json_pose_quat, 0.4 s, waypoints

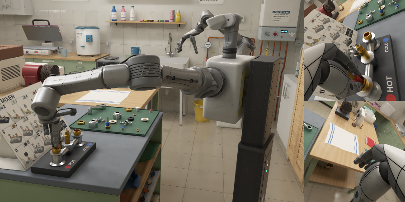R 444 -402 1238, 0 0 -100, 100 0 0, 104, tips 9 -10 133, 25 112 135, 7 113 135, -11 113 131. L 497 657 983, 4 -4 -100, -76 65 -6, 8, tips 17 -39 134, 26 -65 135, 7 -63 134, -11 -47 60. Base. Camera -352 1360 1464, 49 -82 -28, -85 -52 2
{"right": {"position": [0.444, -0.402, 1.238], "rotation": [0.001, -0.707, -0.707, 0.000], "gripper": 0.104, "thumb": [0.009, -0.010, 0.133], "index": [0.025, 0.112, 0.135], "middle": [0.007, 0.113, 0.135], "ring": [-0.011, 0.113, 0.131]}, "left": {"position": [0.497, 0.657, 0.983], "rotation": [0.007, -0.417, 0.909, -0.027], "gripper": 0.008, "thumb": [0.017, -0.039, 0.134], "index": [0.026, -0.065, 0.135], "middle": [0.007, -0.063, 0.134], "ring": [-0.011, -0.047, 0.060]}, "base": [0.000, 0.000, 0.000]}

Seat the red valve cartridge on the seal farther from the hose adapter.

{"right": {"position": [0.446, -0.400, 1.238]}, "left": {"position": [0.501, 0.658, 0.975], "rotation": [-0.005, -0.050, 0.998, -0.027], "gripper": 0.000, "thumb": [0.013, -0.060, 0.126], "index": [0.023, -0.051, 0.130], "middle": [0.006, -0.054, 0.131], "ring": [-0.011, -0.046, 0.060]}}
